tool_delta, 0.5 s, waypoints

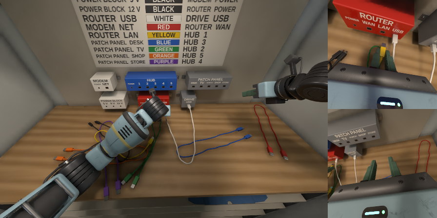R 350 258 401, -7 64 76, 100 1 9, 34. L -27 413 459, 1 71 70, 100 -2 1, 14. Base. Head 0 40. Camera 481, 0 64 76, 100 0 0

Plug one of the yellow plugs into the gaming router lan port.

R500500500 L502499508500500500486 B500500500
